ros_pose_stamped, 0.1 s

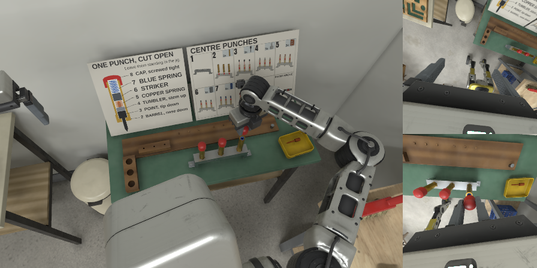R 483 -280 204, 0 0 -100, 18 -98 0, 26. L 472 254 540, 0 0 -100, 0 -100 0, 110. Base. Camera 102 -10 1024, 44 -14 -89, -31 -95 0
right_pose: {position: {x: 0.4829, y: -0.2796, z: 0.2037}, orientation: {x: -0.996, y: -0.090, z: 0.000, w: 0.000}}
right_gripper: {position: 0.0257}
left_pose: {position: {x: 0.4722, y: 0.2543, z: 0.5400}, orientation: {x: 1.000, y: 0.000, z: 0.000, w: 0.000}}
left_gripper: {position: 0.1100}
base: {forward: 0.0000, left: 0.0000, turn_left: 0.000}

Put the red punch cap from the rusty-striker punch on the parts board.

right_pose: {position: {x: 0.4984, y: -0.2868, z: 0.1887}, orientation: {x: -1.000, y: -0.016, z: 0.000, w: 0.000}}
right_gripper: {position: 0.0000}
left_pose: {position: {x: 0.4721, y: 0.2542, z: 0.5401}, orientation: {x: 1.000, y: 0.001, z: 0.000, w: 0.000}}
